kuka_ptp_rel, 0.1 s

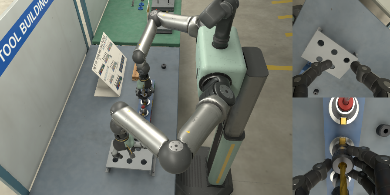R joints 81 39 -105 115 -74 -15 159, 420 -164 144, 0 1 -100, 100 10 0, 33, tips 0 -24 144, 23 18 145, 0 27 147, -23 17 145. L joints 121 63 -122 118 -80 9 -7, 452 350 316, 1 0 -100, 85 52 1, 32, tips 0 26 145, 23 -103 129, 0 -24 146, -23 -102 129. Torso joints 895. Base. Camera 259 891 1346, 9 -65 -75, -99 -9 -5

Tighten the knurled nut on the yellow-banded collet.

R: GRIP(17.9)
L: GRIP(32.3)
